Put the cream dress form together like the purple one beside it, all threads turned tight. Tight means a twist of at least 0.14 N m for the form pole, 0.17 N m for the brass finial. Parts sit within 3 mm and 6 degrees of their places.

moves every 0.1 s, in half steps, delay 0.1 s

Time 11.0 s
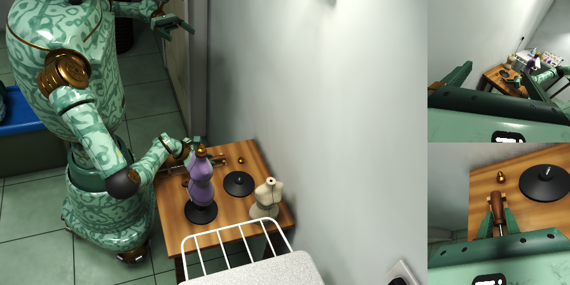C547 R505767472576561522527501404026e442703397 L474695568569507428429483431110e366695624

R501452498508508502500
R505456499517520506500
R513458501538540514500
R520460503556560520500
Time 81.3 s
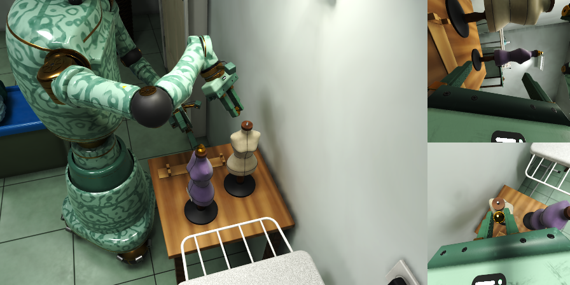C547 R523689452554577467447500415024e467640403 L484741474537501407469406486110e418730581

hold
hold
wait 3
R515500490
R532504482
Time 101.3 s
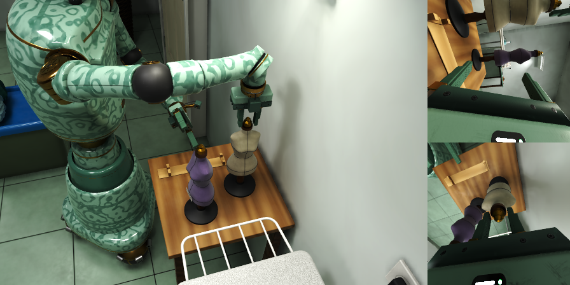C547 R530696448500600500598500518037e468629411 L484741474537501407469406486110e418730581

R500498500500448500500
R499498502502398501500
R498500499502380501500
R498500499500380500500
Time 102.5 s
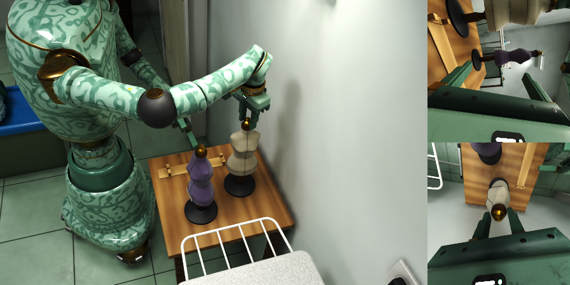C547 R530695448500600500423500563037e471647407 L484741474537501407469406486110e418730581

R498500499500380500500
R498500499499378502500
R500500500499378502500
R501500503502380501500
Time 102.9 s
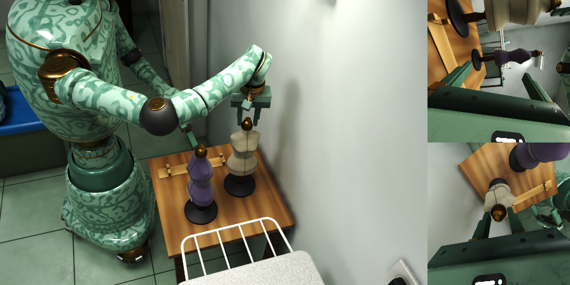C547 R530696448500600500402500479037e471653407 L484741474537501407469406486110e418730581

R499498502502380501500
R497498501500380500500
R499498502500378500500
R500500500500380500500
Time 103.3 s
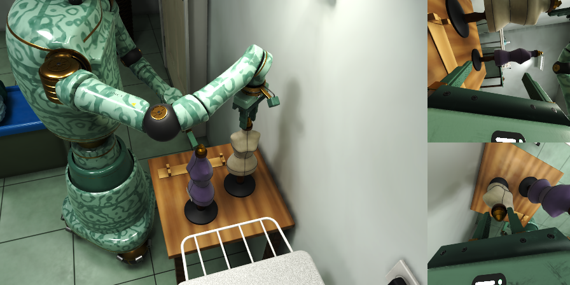C547 R530696448500600500446500416037e472657408 L484741474537501407469406486110e418730581

R500500500499382502500
R500500500499388502463
R499500502500430500500
hold
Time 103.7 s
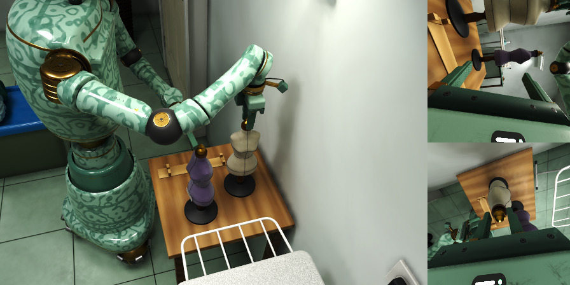C547 R530696448500600500536500407024e472664410 L484741474537501407469406486110e418730581

R499498502500496500500
R499500502500508500500
R499500502500550500500
R497502501501596498500
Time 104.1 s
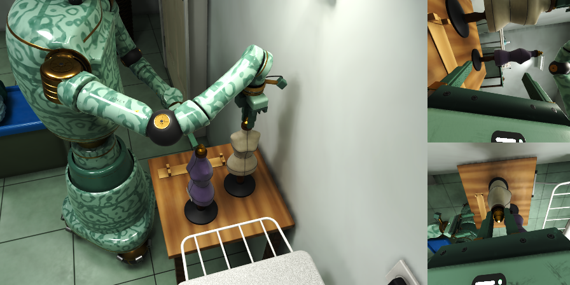C547 R530696448500600500535500406024e472663410 L484741474537501407469406486110e418730581

R497502501499618497500
R499504502500620500500
R499504502500620500500
R499504502500620500500
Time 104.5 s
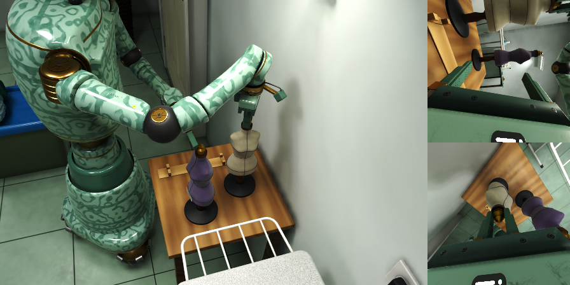C547 R530696448500600500452500412024e472656408 L484741474537501407469406486110e418730581

R497504501500620500500
R499504502500620500500
R499504502500622500500
R499504502500622500500
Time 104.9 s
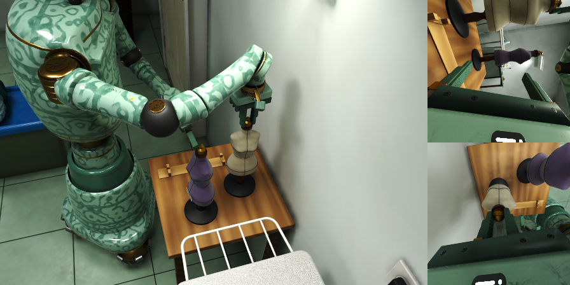C547 R530696448500600500401500483024e471650407 L484741474537501407469406486110e418730581

R499504502498620499500
R499504502498620499500
R499504502499622497500
R499504502499620497500
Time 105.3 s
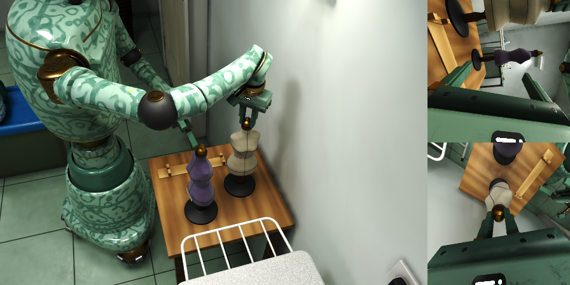C547 R530696448500600500426500567024e470644407 L484741474537501407469406486110e418730581

R499504502501618498500
R499504502500620500500
R500504500500622500500
R500504500498622499500
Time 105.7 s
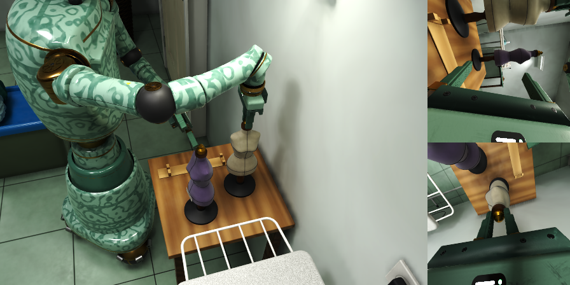C547 R530696448500600500505500600024e470638408 L484741474537501407469406486110e418730581

R500504500498620499500
R500504500498620499500
R498502499498622499500
R498500499498612499513
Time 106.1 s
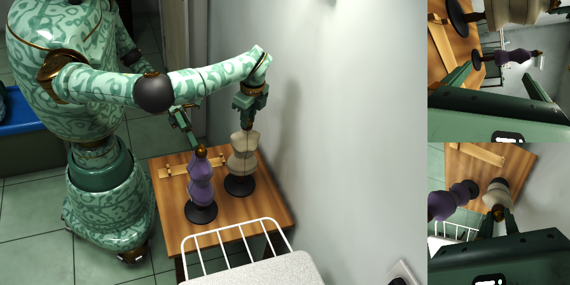C547 R530696448500600500582500557024e469632410 L484741475537501407469406486110e418730581

R499500497500570500500
R500500500500526500500
R500498500
hold
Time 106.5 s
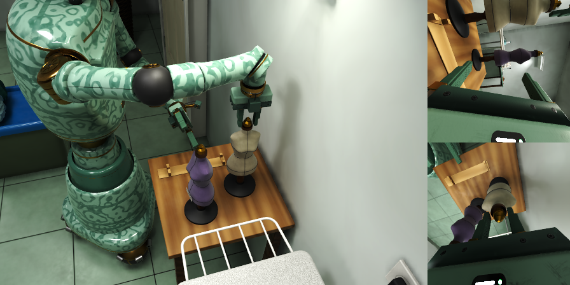C547 R530696448500600500598500518037e469631411 L484741474537501407469406486110e418730581

hold
R498498499500450500500e499506495
R499498502500400500500
R499500502502380501500
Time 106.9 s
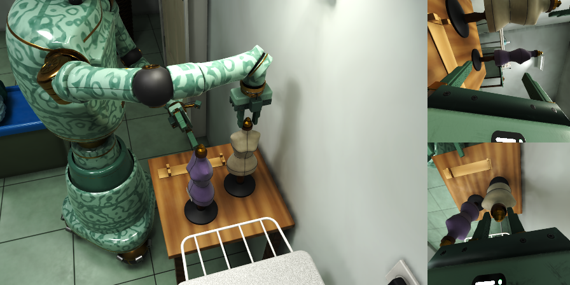C547 R530696448500600500591500542037e469631410 L484741475537501407469406486110e418730581

R500500500502380501500
R500500500500380500500
R497500501500380500500
R497500501499382502500
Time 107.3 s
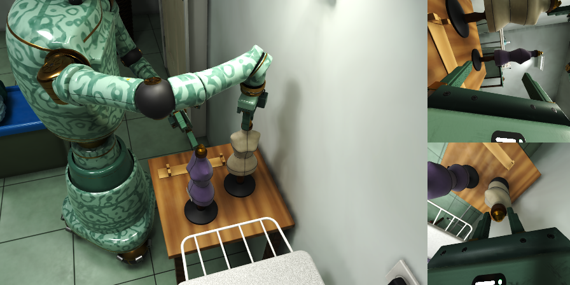C547 R530696448500600500513500599037e469639407 L484741474537501407469406486110e418730581

R500500500499380502500
R500500500499380502500
R499500502502380501500e502522497
R499498502502380501500
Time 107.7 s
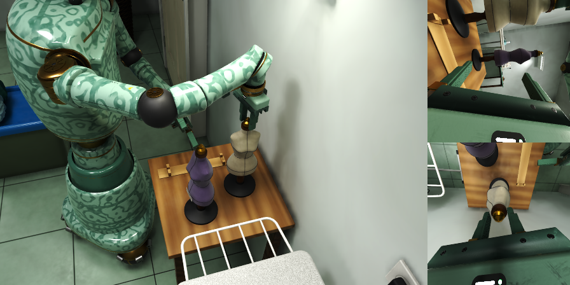C547 R530696448500600500440500580037e470644407 L484741474537501407469406486110e418730581

R499498502500380500500
R499498502500380500500
R500500500499380502500
R500500500499380502500
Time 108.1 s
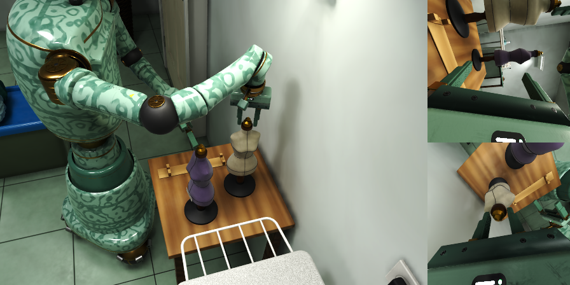C547 R530696448500600500400500492037e471651407 L484741475537501407469406486110e418730582

R499500502500380500500
R497500501500380500500
R498500499500378500500
R500500500500380500500
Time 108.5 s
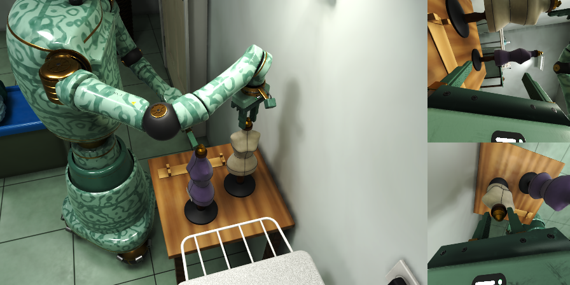C547 R530696448500600500445500417037e472657408 L484741474537501407469406486110e418730582

R499498502500380500500
R499498502499382502500
R499498502499388502463
R500500500500430500500
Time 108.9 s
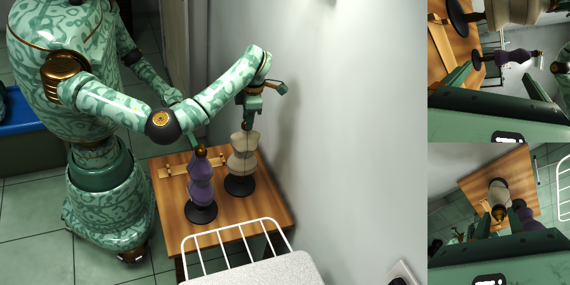C547 R530696448500600500519500402036e472661409 L484741474537501407469406486110e418730582

R500500500500476500500
R499500502500496500500
R498500503500508500500
R499502502500550500500
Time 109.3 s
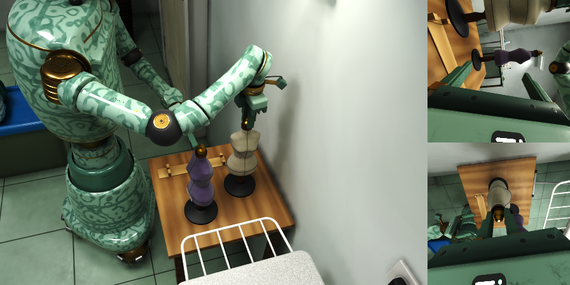C547 R530696448500600500537500407024e472663410 L484741474537501407469406486110e418730582

R499502502500596500500
R499504502501616498500
R499504502501622498500
R499504502500620500500
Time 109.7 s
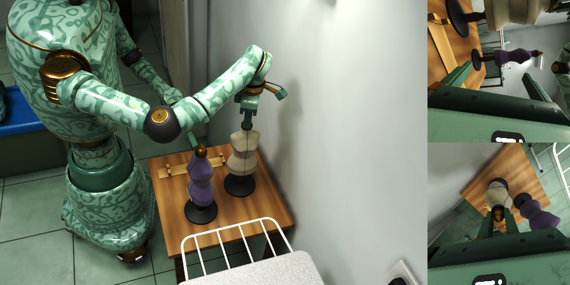C547 R530696448500600500471500404024e472659408 L484741474537501407469406486110e418730582

R499504502500620500500
R499504502500620500500
R499504502500622500500
R499504502500620500500
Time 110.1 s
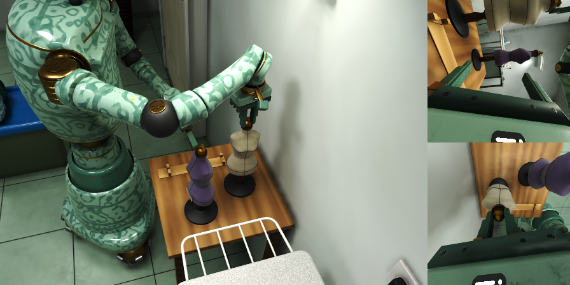C547 R530696448500600500404500474024e471651407 L484741474537501407469406486110e418730582

R499504502500620500500
R499504502500620500500
R499504502499620497500
R499504502499620497500
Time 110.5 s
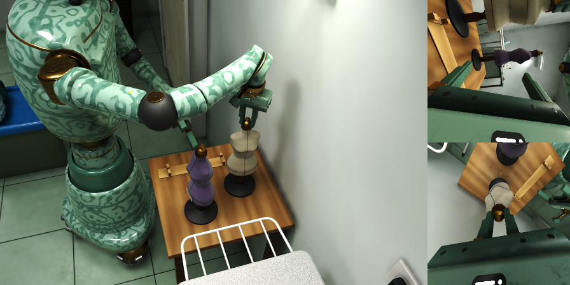C547 R530696448500600500413500549024e471647407 L484741474537501407469406486110e418730582

R499504502500622500500
R499504502500620500500
R499504502500622500500
R500504500498620499500
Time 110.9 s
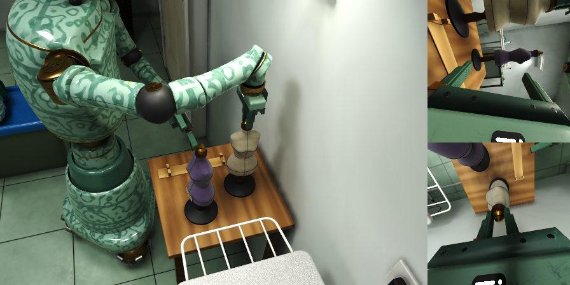C547 R530696448500600500484500599024e470641407 L484741474537501407469406486110e418730582

R500504500498622499500
R500504500499620497500
R498504499501620498500
R498502499500620500500
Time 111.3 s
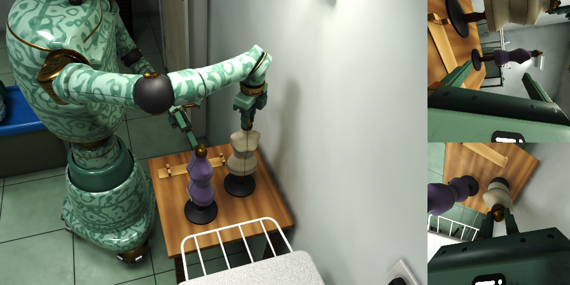C547 R530696448500600500574500567024e469634409 L484741475537501407469406486110e418730582

R500502500500614500513
R498500499498572499500
hold
R500498500500502500500
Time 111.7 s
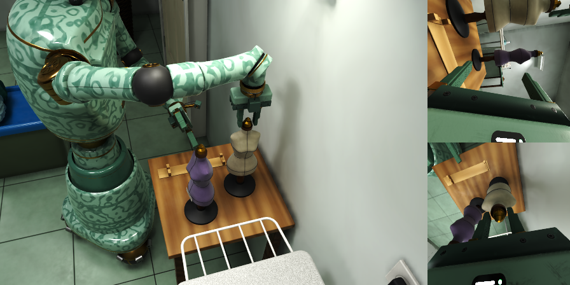C547 R530696448500600500598500518037e468630410 L484741474537501407469406486110e418730582

hold
hold
R497500501500500500500
hold
hold
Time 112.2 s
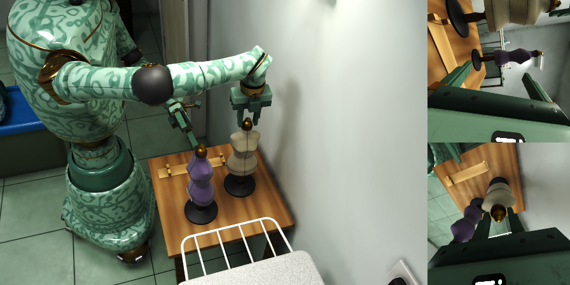C547 R529696448500600500598500518037e468630411 L484741474537501407469406486110e418730582

R500498500500456500503
R500498500500412500500
R500500500500394500500
R499500502499394502500
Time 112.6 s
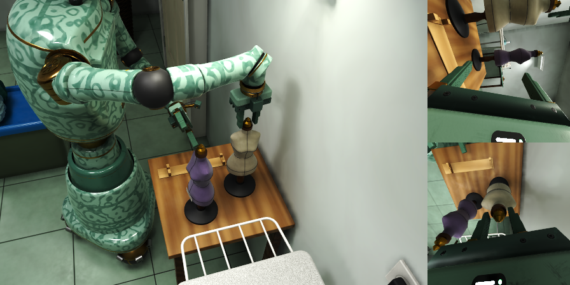C547 R530696448500600500582500557040e469634409 L484741474537501407469406486110e418730582

R497498501501392503500
R499498502502392501500
R500500500500394500500e501522494
R498500499500394500500
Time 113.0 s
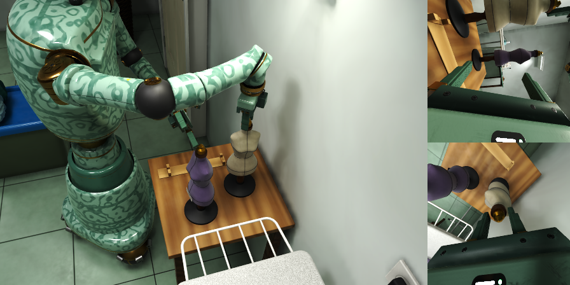C547 R530696448500600500517500599040e470640407 L484741474537501407469406486110e418730582

R497498501499392502500
R499500502499392502500
R501500503500392500500
R500500500502394501500
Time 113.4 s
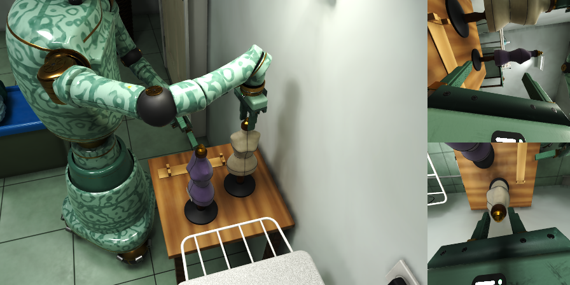C547 R529696448500600500441500581040e470645407 L484741474537501407469406486110e418730581

R498498499499394502500
R499498502499394502500
R499500502500392500500
R500500500500402500460
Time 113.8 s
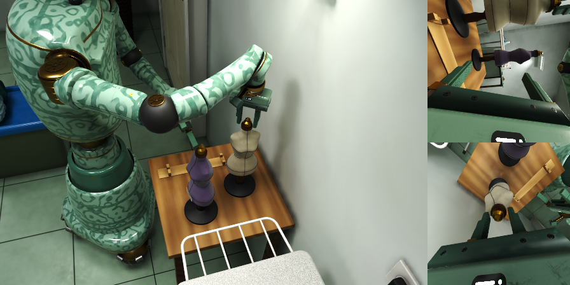C547 R530696448500600500401500514040e471651407 L484741474537501407469406486110e418730581

R498500499500438500500
hold
hold
R499500502500508500500
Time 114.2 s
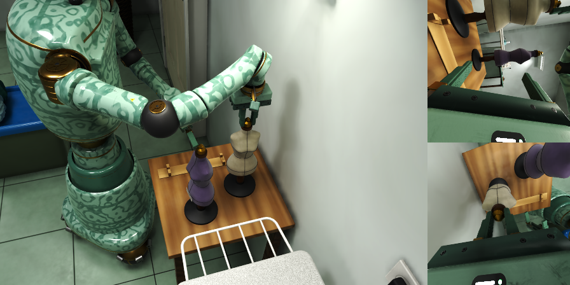C547 R529696448500600500403500477024e471653407 L484741475537501407469406486110e418730581

R499502502500542500500
R499502502500580500500
R497504501500600500500
R498506499501606498500
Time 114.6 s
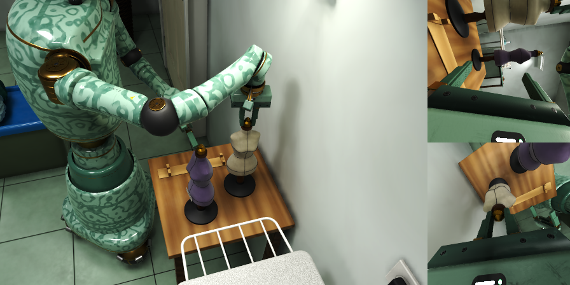C547 R530696448500600500401500515024e471649407 L484741474537501407469406486110e418730581

R497508501501606498500
R497508501500602500500
R497508501500588500500
R500510500500576500500
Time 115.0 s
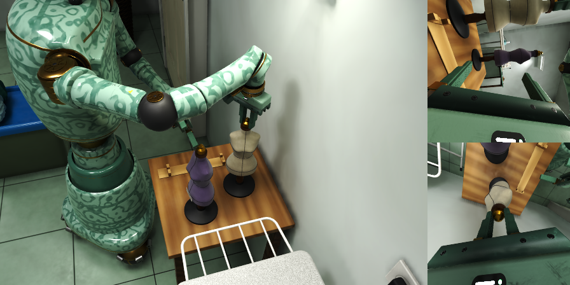C547 R529696448500600500438500579024e470645406 L484741474537501407469406486110e418730581

R500510500500570500500
R499510502500570500500
R500510500498572499500e498480503
R500510500498572499500
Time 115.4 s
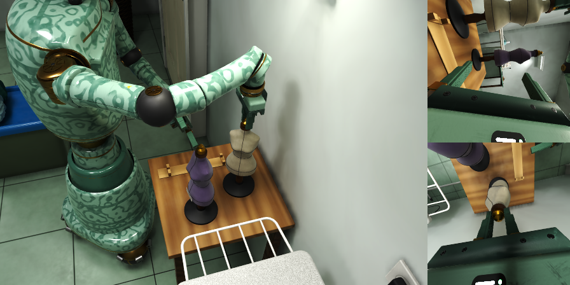C547 R529696449500600501484499599024e470641407 L483741474537501407469406486110e418730581

R501510498498570499500
R502510497498570499500
R503510495498570499500
R501510494497570501500
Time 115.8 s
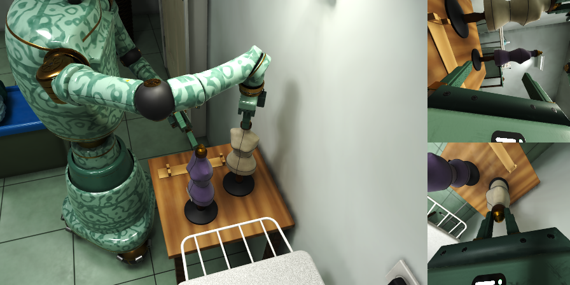C547 R529696449500600501534499594024e469638408 L483741475537501407469406486110e418730581

R501510494497570501500
R501510494497566501500
R500510496497542501500
hold
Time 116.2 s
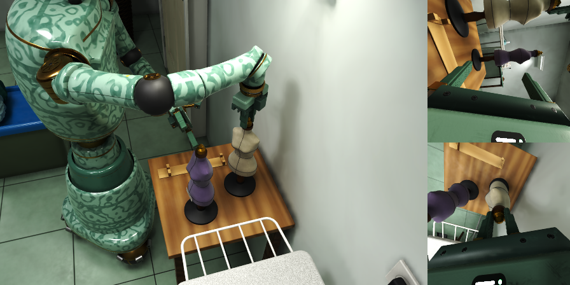C547 R529696449500600501572499569024e469635409 L484741475537501407469406486110e418730581

R499510495497506501500
hold
R499508497497504501540
R499504497497502501540
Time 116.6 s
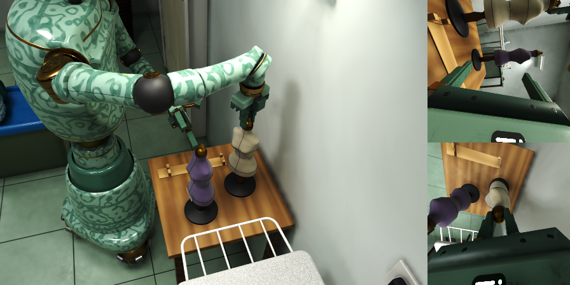C547 R529696449500600501574499567024e469635409 L484741475537501407469406486110e418730581

R499500497497502501540
R501502498500502500511
R500498500
R498472499
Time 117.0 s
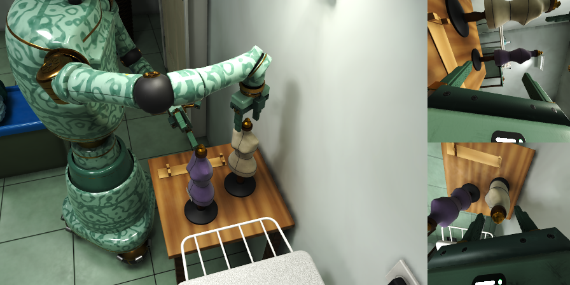C547 R530697448500600501575500566066e469635408 L484741474537501407469406486110e418730581

R497448501
R495436504498498499500
R488438509
R466450529497494498500
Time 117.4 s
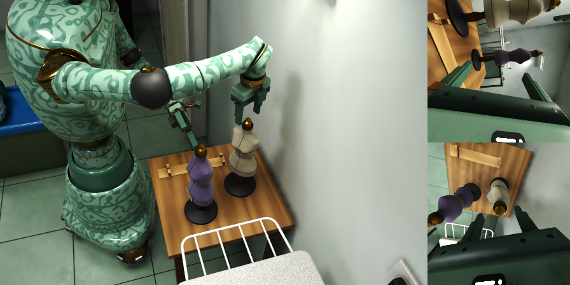C547 R529686449501600500574500567066e467629409 L484741475537501407469406486110e418730581

R443464547495488497500
R436472555498486496500
R440478552502486497500
R451486538505488499500
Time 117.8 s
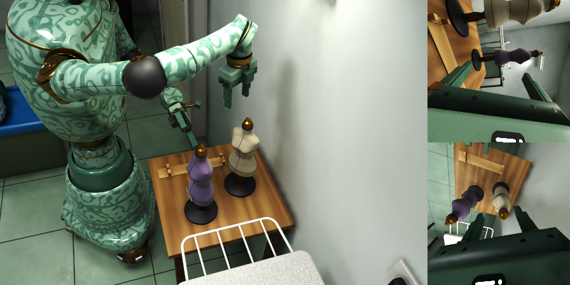C547 R519679457503600498570499572066e464623409 L484741475537501407469406486110e418730581

R462494524
R479498511503498502500
hold
R497500501
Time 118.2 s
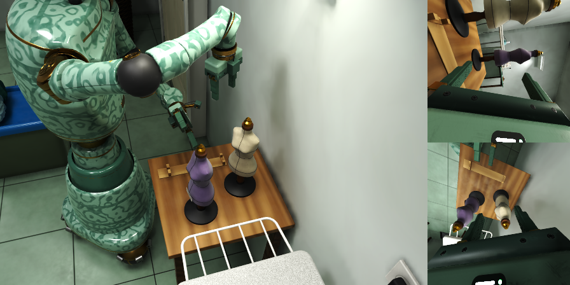C547 R511677463504600501565497576066e462621407 L484741474537501407469406486110e418730581

hold
hold
hold
hold
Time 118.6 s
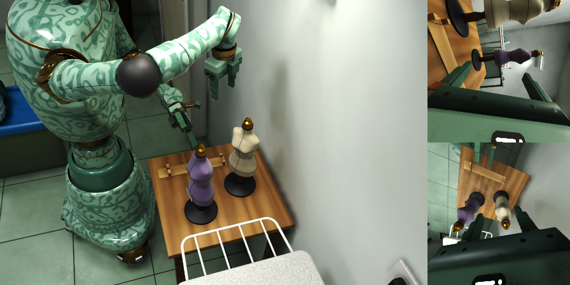C547 R511677463504600501565497576066e462621407 L484741474537501407469406486110e418730581

hold
hold
hold
hold
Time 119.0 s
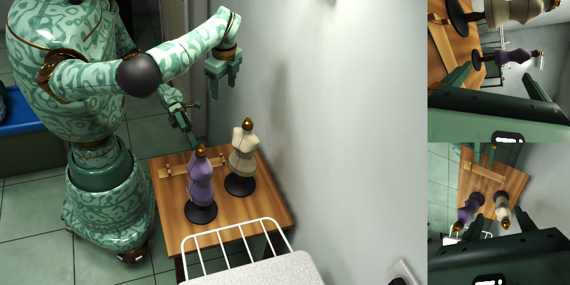C547 R511677463504600501565497576066e462621407 L484741474537501407469406486110e418730581

hold
hold
hold
hold
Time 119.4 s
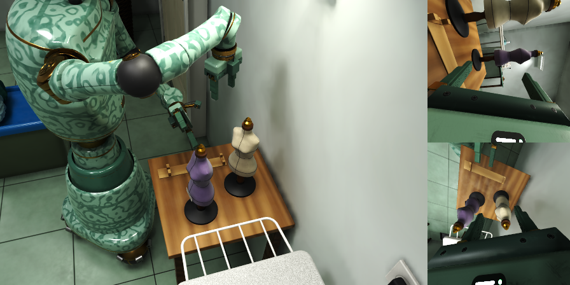C547 R511677463504600501565497576066e462621407 L484741474537501407469406486110e418730581

done
